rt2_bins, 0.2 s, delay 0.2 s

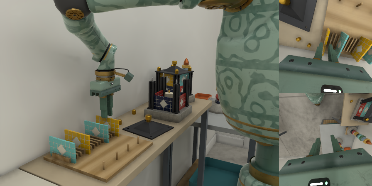R 361 -347 372, 1 0 -100, 78 62 1, 34. L 405 346 86, 0 -1 -100, -47 88 0, 18. Base. Camera -383 701 379, 82 -51 -25, -53 -85 0

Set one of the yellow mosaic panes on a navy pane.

0 128 128 128 128 128 128 175 128 128 125 128 128 128 214 128 128 128
